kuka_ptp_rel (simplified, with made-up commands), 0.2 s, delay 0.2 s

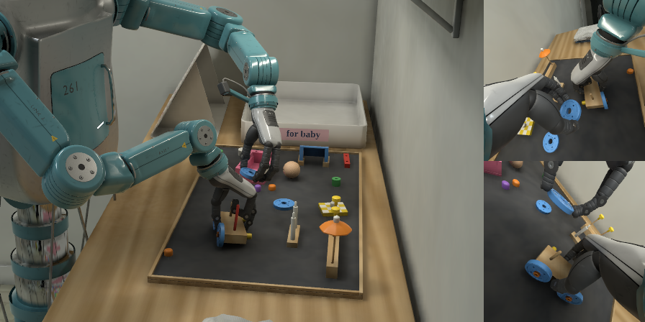R joints 50 8 -70 88 25 -73 41, 453 51 38, -11 -5 -99, 86 49 -12, 27, tips 14 18 124, 15 75 125, 6 45 63. L joints 70 51 -80 105 75 -52 25, 459 150 124, -28 -16 -95, -82 55 15, 44, tips 14 -14 124, 24 -72 125, 6 -73 125. Torso joints 329. Base. Camera 1039 -1370 791, -34 86 -37, 93 37 1

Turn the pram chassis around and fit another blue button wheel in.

R: PTP_REL {A1 -2.31, A2 2.51, A3 -0.46, A4 4.56, A5 -5.27, A6 2.75, A7 2.63}
R: GRIP(12.2)
L: PTP_REL {A1 0.33, A2 -2.36, A3 0.21, A4 -2.73, A5 1.68, A6 -2.65, A7 4.46}
L: GRIP(29.2)
